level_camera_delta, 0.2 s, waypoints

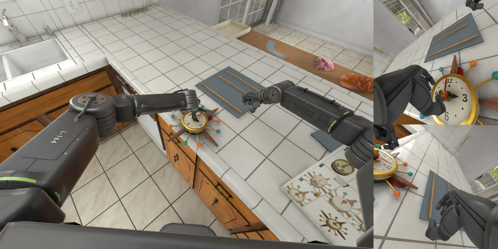R 286 549 503, 0 100 0, -33 0 94, 15, tips 14 20 91, 14 58 92, 5 36 62, -9 34 55, -18 32 50. L 40 573 488, 0 100 0, -24 1 -97, 15, tips 14 -20 91, 14 -59 91, 5 -36 62, -8 -33 55, -18 -33 50. Base. Head 4 53. Camera 673, 0 80 59, 100 0 0

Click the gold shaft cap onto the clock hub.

R500500500500500500501t500500500i499500499m500500500r500500500l500500500 L500478500500500500500t500500500i500500500m500500499r500500500l500500500 B500500500
